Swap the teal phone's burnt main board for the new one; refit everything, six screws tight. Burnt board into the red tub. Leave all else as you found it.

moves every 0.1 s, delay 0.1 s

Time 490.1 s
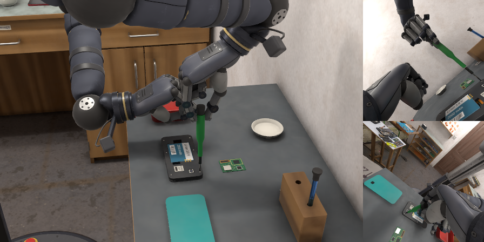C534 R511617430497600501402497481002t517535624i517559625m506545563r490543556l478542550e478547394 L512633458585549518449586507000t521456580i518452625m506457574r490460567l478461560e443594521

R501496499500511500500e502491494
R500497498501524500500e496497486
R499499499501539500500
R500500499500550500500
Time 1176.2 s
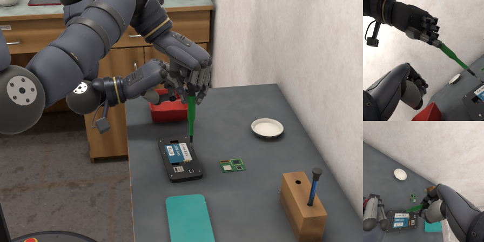C534 R508618447501599485597496478002t515535624i516559625m506545563r490543556l478542550e444584390 L506632476584549524449586503000t521456580i518452625m506457574r490460567l478461560e440595537

R500505499499493501500t504520492
R500505498499489501500
R499505499500485501500
R499505499500486501500
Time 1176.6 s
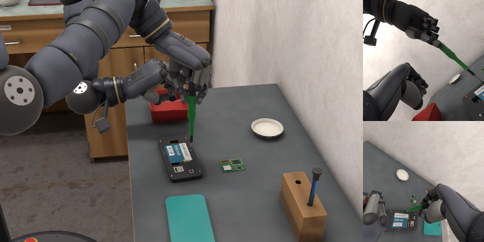C534 R508618447502599485599496490002t517535624i516559625m506545563r490543556l478542550e443582385 L506632476584549524449586503000t521456580i518452625m506457574r490460567l478461560e440595537

R499505499500490501500
Rt500520492
hold
hold
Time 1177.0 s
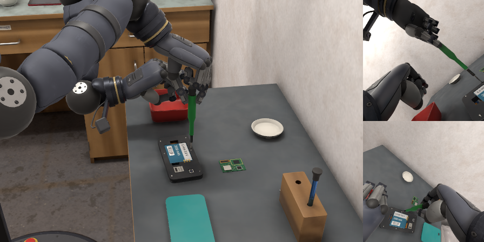C534 R508618447504599485600496502002t518535624i516559625m506545563r490543556l478542550e443581383 L506632475584549524449586503000t521456580i518452625m506457574r490460567l478461560e440595537

hold
R499505499500496501500
R499505499500492501500
R499505499500488500500
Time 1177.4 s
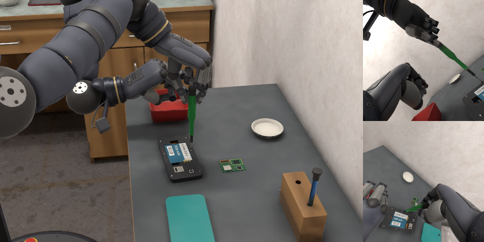C534 R508618447504599485600497504002t517535624i516559625m506545563r490543556l478542550e443581382 L506632476584549524449586503000t521456580i518452625m506457574r490460567l478461560e440595537

R499505498500486500500
R499505499500487501500t499519493
R499505499500490501500
hold
